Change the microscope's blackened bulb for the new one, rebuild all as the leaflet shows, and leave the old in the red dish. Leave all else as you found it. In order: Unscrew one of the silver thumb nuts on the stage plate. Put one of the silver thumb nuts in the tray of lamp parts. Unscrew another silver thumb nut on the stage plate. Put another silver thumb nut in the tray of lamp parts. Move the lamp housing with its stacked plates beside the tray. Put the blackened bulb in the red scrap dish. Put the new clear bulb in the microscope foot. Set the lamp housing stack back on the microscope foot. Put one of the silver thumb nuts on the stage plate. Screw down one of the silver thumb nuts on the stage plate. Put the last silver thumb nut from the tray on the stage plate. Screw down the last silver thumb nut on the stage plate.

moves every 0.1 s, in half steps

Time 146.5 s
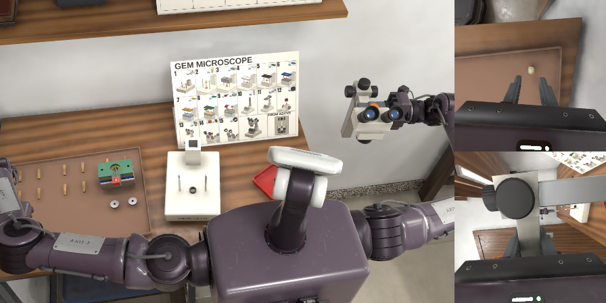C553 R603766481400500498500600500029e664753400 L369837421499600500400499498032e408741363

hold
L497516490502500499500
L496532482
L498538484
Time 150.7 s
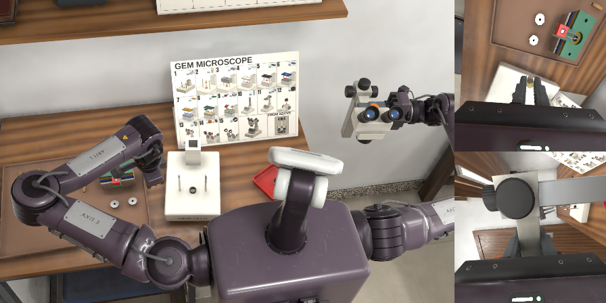C553 R603766481400501498501600500029e664753400 L463813452497598518462482591012e417728387

L597494520466532496500e592438613
L596500521478532497500e593456595
L591506522490534497500e579482575
L570524518499530498500
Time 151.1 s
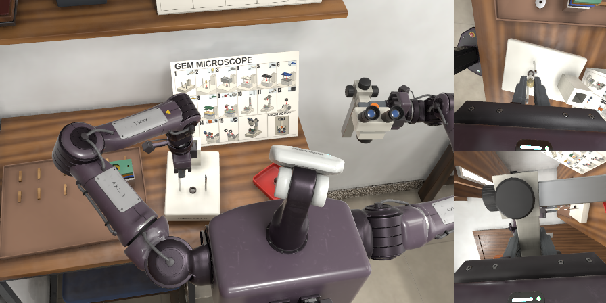C553 R604766481400500498500600500029e664753400 L485813458500600500486500599012e435719408

L536550507502524499500
L511564501502514499500e518542529
L499564498
L498558497
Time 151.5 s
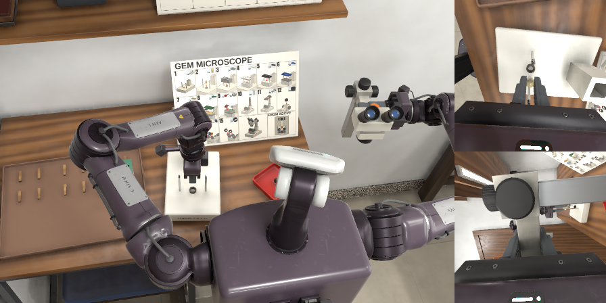C553 R603766481400501498501600500029e664753400 L491826460500600500498500600012e440725414

L499550496
L499532496
L498512494
hold
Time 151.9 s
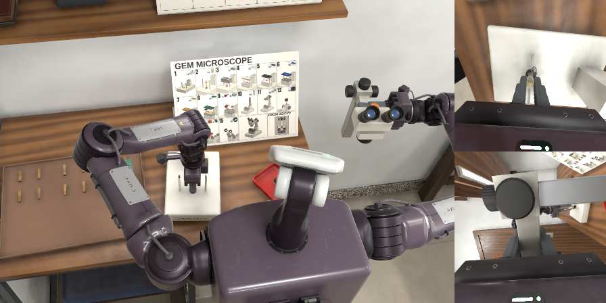C553 R604766481400500498500600500029e664753400 L491834460500600500498500600012e440730416

hold
hold
hold
L498498497500502500500
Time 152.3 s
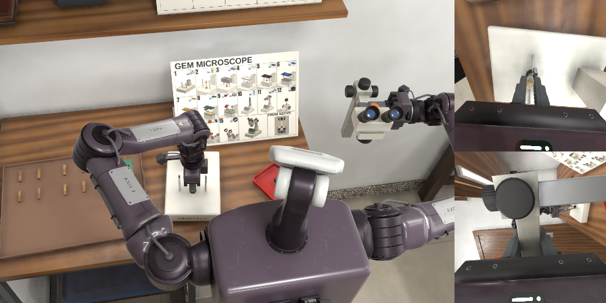C553 R603766481400500498500600500029e664753400 L491834460500600500498500600012e440730415

L498496497
hold
L496498495
hold
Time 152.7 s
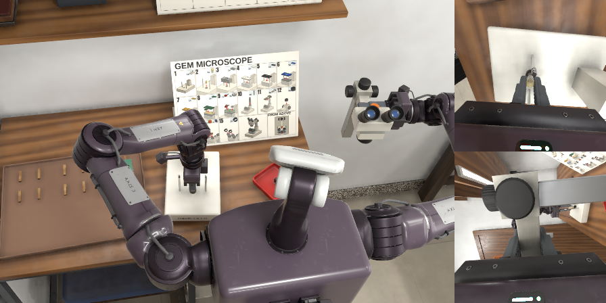C553 R604766481400500498500600500029e664753400 L490834460500600500499500600012e440729415

hold
L496508498
L496516498
L498518497
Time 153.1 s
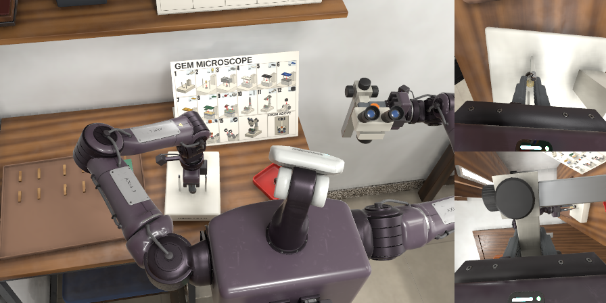C553 R604766481400500498500600500029e664753400 L490836460500600500498500600012e441731416

L498516497
L496512495
L496510495
hold
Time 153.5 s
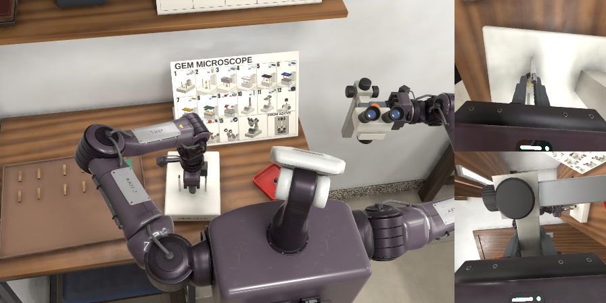C553 R604766481400500498500600500029e664753400 L490837460500600500499500600012e441732416

hold
hold
L495506497
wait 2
L498498497
hold
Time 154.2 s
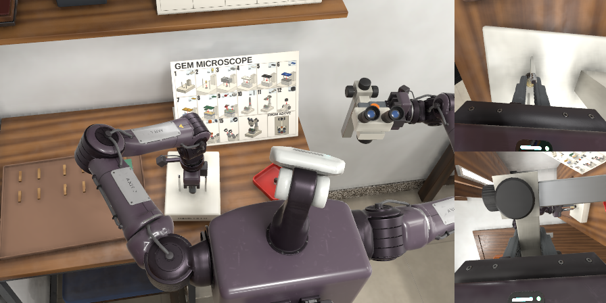C553 R604766481400500498500600500029e664753400 L490838460500600500499500600012e441732416

hold
hold
L499498496
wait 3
L499498496500500500540
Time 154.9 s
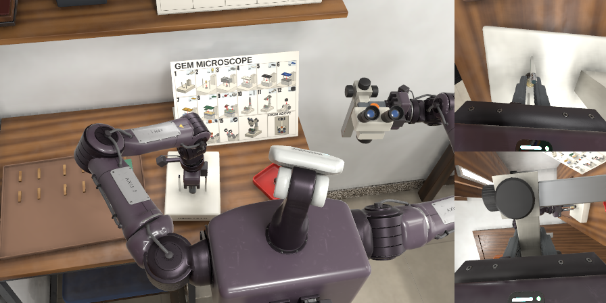C553 R603766481400500498500600500029e664753400 L490838460500600500499500600012e441732416

L499498496500500500540
L498498497500500500540
L496498495500500500540
L496498495500500500540
